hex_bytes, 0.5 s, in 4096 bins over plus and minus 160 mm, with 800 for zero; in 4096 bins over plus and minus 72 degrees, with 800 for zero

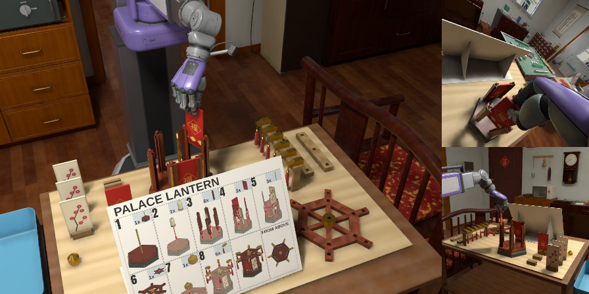R -77 733 1049, 2 100 -1, -46 0 -89, 0, tips 17 43 121, 22 59 121, 5 55 121, -8 31 78, -18 32 70. Base. Camera 1803, 0 64 77, 100 1 0

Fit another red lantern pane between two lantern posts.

7EC809BAA8007FD7F2FFF800800800800800800800800800800800800800800800800800800
